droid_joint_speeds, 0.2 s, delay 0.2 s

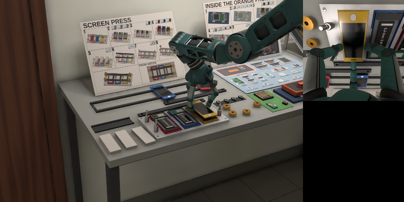R joints 46 38 46 -29 -113 -48, 353 -354 899, 0 0 -100, 100 -4 0, 58, tips 0 -39 152, 33 19 152, -30 17 152. Torso joints 802. Base. Camera 498 959 1596, 2 -89 -46, -100 -2 1

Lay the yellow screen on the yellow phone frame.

[0.00, 0.03, -0.11, 0.01, 0.07, 0.04, 0.71, 0.000, 0.000, 0.000, 0.000, 0.000, 0.000, 0.000, 0.000, 0.000, 0.000, 0.000, 0.000, 0.00]
